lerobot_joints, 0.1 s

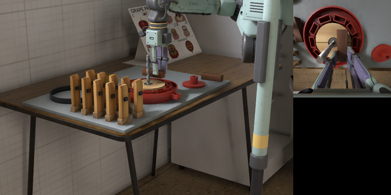R joints 50 100 -76 124 -73 96 65, 597 93 112, -1 0 -100, 20 -98 -1, 25. Torso joints 571. Camera -679 1269 554, 72 -63 -30, -66 -75 -1
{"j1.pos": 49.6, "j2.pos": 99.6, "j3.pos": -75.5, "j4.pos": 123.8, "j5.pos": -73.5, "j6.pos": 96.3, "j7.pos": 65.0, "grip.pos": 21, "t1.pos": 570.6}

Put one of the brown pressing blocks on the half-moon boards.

{"j1.pos": 49.6, "j2.pos": 99.6, "j3.pos": -75.8, "j4.pos": 124.0, "j5.pos": -73.9, "j6.pos": 96.1, "j7.pos": 65.1, "grip.pos": 13, "t1.pos": 570.5}
